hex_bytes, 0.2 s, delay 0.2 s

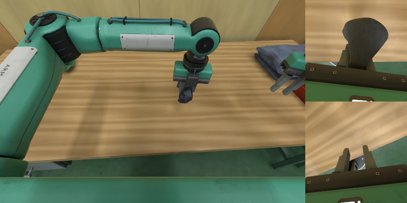R 447 346 321, -9 100 0, 95 8 -31, 30. L 122 375 333, -1 100 0, 99 1 -13, 24. Base. Head 0 52. Camera 1336, 0 79 61, 100 0 0

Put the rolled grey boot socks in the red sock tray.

800800800800800800B9F800800800800800800D0580174A800800800
